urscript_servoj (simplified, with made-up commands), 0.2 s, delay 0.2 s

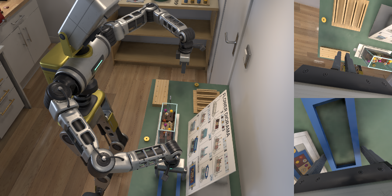R joints 63 35 -84 76 71 -75 124, 495 -201 15, 0 0 -100, -99 -15 0, 109. L joints 101 61 -100 103 -85 89 -131, 439 300 232, 0 0 -100, 15 -99 0, 13. Torso joints 466. Base. Camera 581 -750 1065, -23 67 -71, 95 30 -2
right: servoj([1.0964, 0.6022, -1.4697, 1.3205, 1.2333, -1.3144, 2.1655])
right: rq_move(3)
left: servoj([1.7609, 1.0669, -1.7440, 1.7898, -1.4809, 1.5455, -2.2800])
left: rq_move(225)
set_torso([0.466])
set_base([0.000, 0.000, 0.0000])

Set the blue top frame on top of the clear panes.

right: servoj([1.0956, 0.6019, -1.4684, 1.3197, 1.2329, -1.3150, 2.1735])
right: rq_move(70)
